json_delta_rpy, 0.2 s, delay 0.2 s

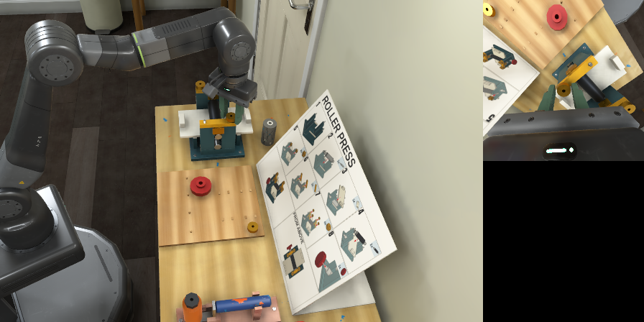R 625 -167 150, 0 0 -100, -46 89 0, 32. Base. Camera 198 -833 937, 37 52 -77, 85 -52 5

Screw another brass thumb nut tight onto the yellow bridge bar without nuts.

{"arm": {"position": {"x": -0.1, "y": -0.3, "z": 0.4}, "rotation": {"roll": 0.0, "pitch": 0.0, "yaw": 22.7}}}
